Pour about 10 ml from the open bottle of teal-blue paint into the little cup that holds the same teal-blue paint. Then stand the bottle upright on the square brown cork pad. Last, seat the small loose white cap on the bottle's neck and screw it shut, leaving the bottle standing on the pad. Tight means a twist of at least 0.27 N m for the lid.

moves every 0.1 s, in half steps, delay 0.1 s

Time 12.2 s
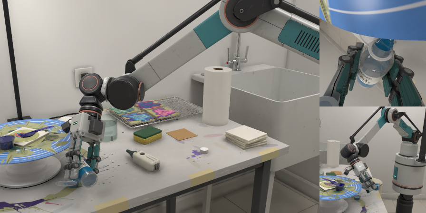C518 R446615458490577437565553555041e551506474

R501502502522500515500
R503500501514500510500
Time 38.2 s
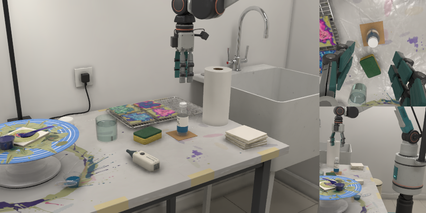C518 R520573567500600500517500401070e601464491

hold
hold
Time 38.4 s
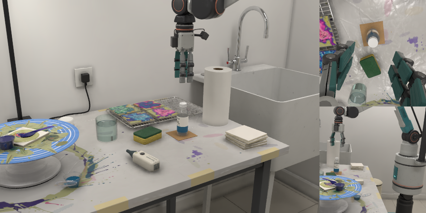C518 R520573567500600500517500401070e601464491

done
